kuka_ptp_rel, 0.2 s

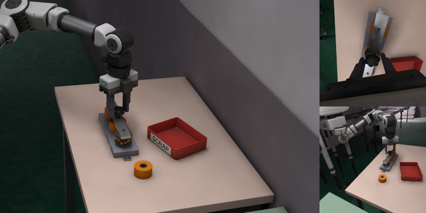R joints -51 114 88 103 66 86 -165, 722 -31 93, 0 -1 -100, 92 40 0, 46. Torso joints 541. Camera 330 -1386 882, 32 82 -48, 94 -33 5

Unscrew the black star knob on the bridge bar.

PTP_REL {A1 0.11, A2 0.01, A3 0.13, A4 -0.11, A5 -0.03, A6 -0.04, A7 -0.29}
GRIP(49.0)
